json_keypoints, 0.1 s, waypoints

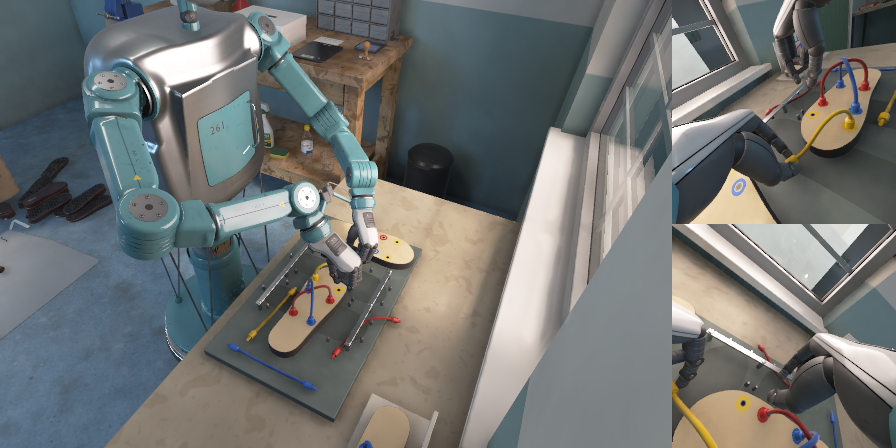R 554 -168 102, 2 5 -100, 98 -19 1, 10, tips 15 29 124, 15 64 125, 6 43 74. L 520 -48 39, -19 -33 -93, -87 50 1, 2, tips 16 -34 124, 16 -58 126, 6 -44 68. Base. Camera 806 -745 817, -33 68 -65, 89 46 3
{"right": {"points": [551.8, -174.2, 221.7, 539.4, -164.8, 101.8, 568.5, -170.6, 102.1], "thumb": [15.0, 29.2, 124.4], "index": [15.2, 64.2, 125.1], "middle": [6.4, 43.4, 73.9]}, "left": {"points": [542.8, -8.4, 150.6, 510.3, -42.1, 39.5, 529.2, -52.9, 39.4], "thumb": [15.6, -33.9, 124.3], "index": [16.3, -57.6, 125.9], "middle": [6.4, -43.8, 68.2]}, "base": [0.0, 0.0, 0.000]}

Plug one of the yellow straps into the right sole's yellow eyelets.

{"right": {"points": [558.4, -181.6, 212.3, 550.4, -163.7, 93.0, 577.5, -176.1, 93.0], "thumb": [15.2, 29.2, 124.1], "index": [15.1, 64.2, 125.0]}, "left": {"points": [543.3, -7.7, 152.0, 511.7, -41.9, 40.9, 529.0, -51.9, 40.9], "thumb": [15.4, -39.0, 122.8], "index": [16.9, -53.1, 124.5], "middle": [6.4, -43.8, 68.3]}, "base": [-0.1, -0.6, 0.000]}
